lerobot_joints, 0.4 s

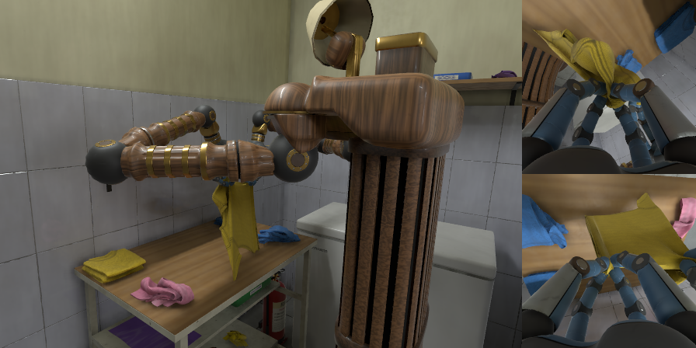R joints 56 86 -73 129 102 -92 29, 521 -153 324, -1 26 -97, 71 69 18, 2, tips 0 -10 180, 16 0 180, 1 12 179, -15 0 179. L joints 42 86 -73 127 -81 80 85, 521 -6 349, -1 -45 -89, 100 -1 -1, 5, tips 0 12 176, 14 -1 178, 1 -13 180, -14 -2 178. Torso joints 327. Base. Camera -290 898 592, 57 -80 -17, -81 -59 3
{"right_j1.pos": 56.2, "right_j2.pos": 85.5, "right_j3.pos": -73.0, "right_j4.pos": 129.2, "right_j5.pos": 101.6, "right_j6.pos": -91.8, "right_j7.pos": 28.8, "right_grip.pos": 1, "right_thumb_x.pos": 0.0, "right_thumb_y.pos": -10.1, "right_thumb_z.pos": 179.7, "right_index_x.pos": 16.0, "right_index_y.pos": -0.5, "right_index_z.pos": 180.1, "right_middle_x.pos": 1.0, "right_middle_y.pos": 11.7, "right_middle_z.pos": 178.6, "right_ring_x.pos": -14.5, "right_ring_y.pos": -0.1, "right_ring_z.pos": 178.7, "left_j1.pos": 42.0, "left_j2.pos": 85.6, "left_j3.pos": -72.7, "left_j4.pos": 126.5, "left_j5.pos": -80.5, "left_j6.pos": 80.1, "left_j7.pos": 84.5, "left_grip.pos": 3, "left_thumb_x.pos": 0.0, "left_thumb_y.pos": 11.6, "left_thumb_z.pos": 176.5, "left_index_x.pos": 14.3, "left_index_y.pos": -1.4, "left_index_z.pos": 177.8, "left_middle_x.pos": 1.1, "left_middle_y.pos": -13.4, "left_middle_z.pos": 180.3, "left_ring_x.pos": -14.1, "left_ring_y.pos": -2.4, "left_ring_z.pos": 177.6, "t1.pos": 327.2, "forward.pos": 0.0, "left.pos": 0.0, "turn_left.pos": 0.0}

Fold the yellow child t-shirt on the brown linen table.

{"right_j1.pos": 56.8, "right_j2.pos": 84.2, "right_j3.pos": -74.4, "right_j4.pos": 129.4, "right_j5.pos": 99.8, "right_j6.pos": -91.4, "right_j7.pos": 28.1, "right_grip.pos": 0, "right_thumb_x.pos": 0.0, "right_thumb_y.pos": 16.9, "right_thumb_z.pos": 160.7, "right_index_x.pos": -21.0, "right_index_y.pos": 0.2, "right_index_z.pos": 153.1, "right_middle_x.pos": -0.1, "right_middle_y.pos": -22.3, "right_middle_z.pos": 152.8, "right_ring_x.pos": 20.1, "right_ring_y.pos": -0.4, "right_ring_z.pos": 153.6, "left_j1.pos": 42.4, "left_j2.pos": 83.8, "left_j3.pos": -73.5, "left_j4.pos": 126.8, "left_j5.pos": -82.4, "left_j6.pos": 79.9, "left_j7.pos": 84.1, "left_grip.pos": 0, "left_thumb_x.pos": 0.0, "left_thumb_y.pos": -7.7, "left_thumb_z.pos": 162.9, "left_index_x.pos": -18.0, "left_index_y.pos": 0.5, "left_index_z.pos": 153.4, "left_middle_x.pos": 0.0, "left_middle_y.pos": 24.6, "left_middle_z.pos": 151.3, "left_ring_x.pos": 17.8, "left_ring_y.pos": -0.5, "left_ring_z.pos": 153.4, "t1.pos": 329.4, "forward.pos": 0.1, "left.pos": 0.0, "turn_left.pos": 0.0}
